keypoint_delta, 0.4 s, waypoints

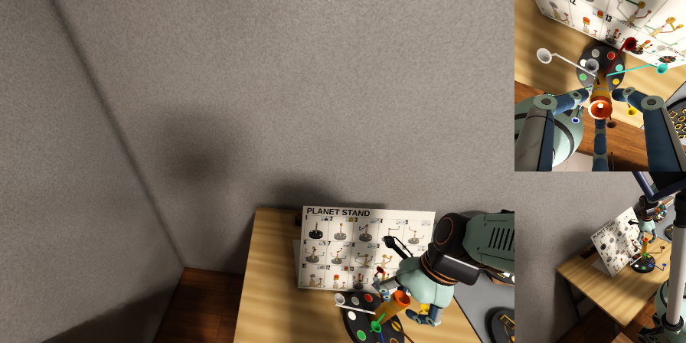R 350 527 172, 0 100 0, 98 0 -20, 40, tips 0 -28 146, 24 14 146, -24 14 146. Base. Camera 733, 0 61 79, 100 0 0

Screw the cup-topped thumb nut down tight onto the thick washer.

R499501500520499450484499549t500500500i500500500m500500500 B500500500
